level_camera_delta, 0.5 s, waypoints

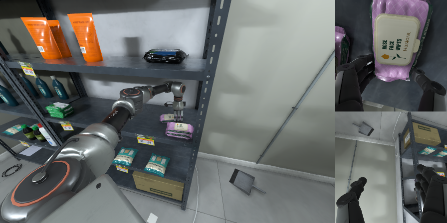R 459 465 -13, -2 60 80, -100 5 -6, 115, tips 0 -67 145, 23 65 146, 0 65 147, -23 65 147. L 73 487 693, 0 100 -2, -6 2 100, 76, tips 0 52 144, 23 -43 146, 0 -43 146, -23 -41 146. Base. Head 39 32. Camera 503, 0 53 85, 100 0 0

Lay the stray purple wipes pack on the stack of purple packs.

R500500501500500500499t500500500i500500500m500501500r500501500 L499504501500500500477t500485500i500509500m500509500r500508500 B500500500
